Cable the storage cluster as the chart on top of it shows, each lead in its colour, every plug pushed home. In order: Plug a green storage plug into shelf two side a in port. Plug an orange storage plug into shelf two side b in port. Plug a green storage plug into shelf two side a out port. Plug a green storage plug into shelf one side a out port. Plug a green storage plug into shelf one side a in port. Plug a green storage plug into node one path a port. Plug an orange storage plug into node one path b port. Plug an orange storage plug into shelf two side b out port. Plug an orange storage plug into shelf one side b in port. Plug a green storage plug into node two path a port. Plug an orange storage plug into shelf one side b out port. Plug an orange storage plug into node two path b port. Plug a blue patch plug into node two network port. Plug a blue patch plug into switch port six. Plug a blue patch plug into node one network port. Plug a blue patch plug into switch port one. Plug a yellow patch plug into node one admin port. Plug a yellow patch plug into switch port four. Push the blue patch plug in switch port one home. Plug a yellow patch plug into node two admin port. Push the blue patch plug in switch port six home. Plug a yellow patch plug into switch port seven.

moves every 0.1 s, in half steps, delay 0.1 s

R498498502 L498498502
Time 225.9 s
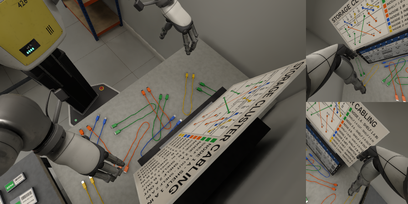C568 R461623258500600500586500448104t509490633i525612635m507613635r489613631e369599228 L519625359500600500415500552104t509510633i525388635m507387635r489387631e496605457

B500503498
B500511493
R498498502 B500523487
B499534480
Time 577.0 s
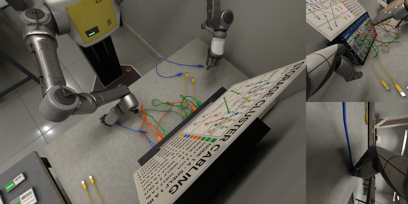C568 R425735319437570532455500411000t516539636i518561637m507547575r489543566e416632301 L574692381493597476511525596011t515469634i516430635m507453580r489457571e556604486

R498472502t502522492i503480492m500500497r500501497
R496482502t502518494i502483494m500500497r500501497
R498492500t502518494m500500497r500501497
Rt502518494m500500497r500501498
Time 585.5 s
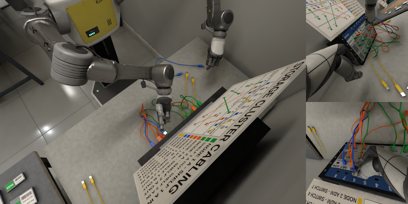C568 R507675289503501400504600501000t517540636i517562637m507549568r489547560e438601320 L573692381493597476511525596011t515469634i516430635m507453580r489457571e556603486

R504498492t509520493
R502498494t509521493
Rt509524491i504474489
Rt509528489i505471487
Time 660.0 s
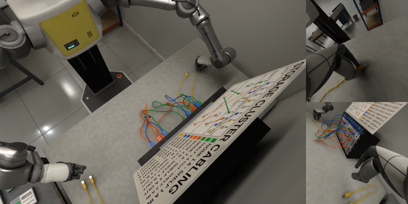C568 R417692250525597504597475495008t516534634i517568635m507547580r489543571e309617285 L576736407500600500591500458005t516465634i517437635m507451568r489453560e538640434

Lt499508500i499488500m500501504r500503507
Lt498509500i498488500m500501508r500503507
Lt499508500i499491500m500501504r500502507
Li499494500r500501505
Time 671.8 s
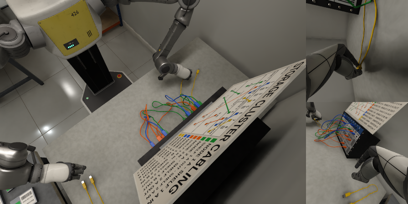C568 R417692250525597504597475495008t516534634i517568635m507547580r489543571e309616285 L553729393540571559417501556001t516463634i517438636m507452568r489454560e539630435

L475444460500530502500t502483494e500472510
L461438441498548502500e498478514
L451436429496560500500t503479493i504521492
L445434425496566502500t503476491i504524490
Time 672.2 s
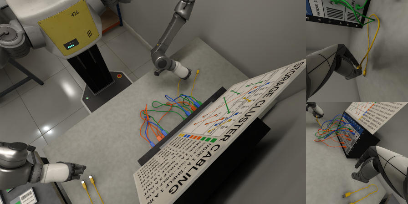C568 R417692250525597504597475495008t516534634i517568635m507547580r489543571e309616285 L548717384551571548431500573001t516462634i517438636m507452568r488453560e539624439

L441436425498568502500t504473489i505527488
L443436425498568502500t504470487i503531485e494454514
L443434423498568504500t505467485i503534482e492450516
L445434423498570504500t505466484i507535482e492452524
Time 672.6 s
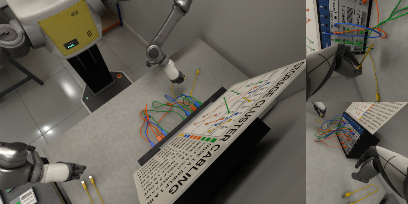C568 R417692250525597504597475495008t516534634i517568635m507547580r489543571e309616285 L535702364568573513480501598001t517462634i517438636m507452568r488453560e538613443

L445434425498570504500t505466484e490456522
L447434425498570506500t505466484e490458520
L449436423498570506500t505466484e490462512
L457442419498568506500t505466484e490468492
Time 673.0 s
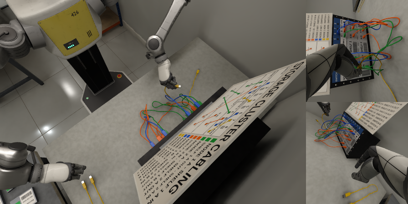C568 R417692250525597504597475495008t516534634i517568635m507547580r489543571e309616285 L524689347565574482525501597000t517461634i517438636m507452568r488453560e536605446

L467452410500564506500t505466484
L491478402500556504500t505466484
L517504398498544504500t505466484
L535516407498528504500t505466484
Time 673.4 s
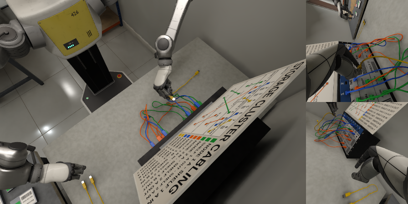C568 R417692250525597504597475495008t516534634i517568635m507547580r489543571e309616285 L517680327549576456565502576000t517461634i517438636m507452568r488453560e534600440

L541516425500514502500t505466484
L535510447498506500500t505466484
L526504468498502500500t505466484
L516500486t505466484
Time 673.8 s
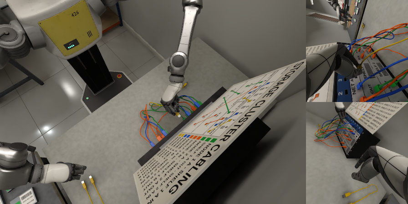C568 R417692249525597504597475495008t516534634i517568635m507547580r489543571e309616285 L524684310541576450575503566000t517461634i517438636m507452568r488453560e535607428

L506500498t504473489i505529487m500499499
Lt503481493i504521492r500500499
Lt503484494i503518493
hold
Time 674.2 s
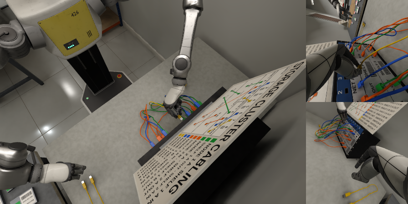C568 R417692250525597504597475495008t516534634i517568635m507547580r489543571e309616285 L526684307541576449575503566001t517461634i519438636m507451567r488453560e535609427

Lr500500501
hold
L500498504
hold
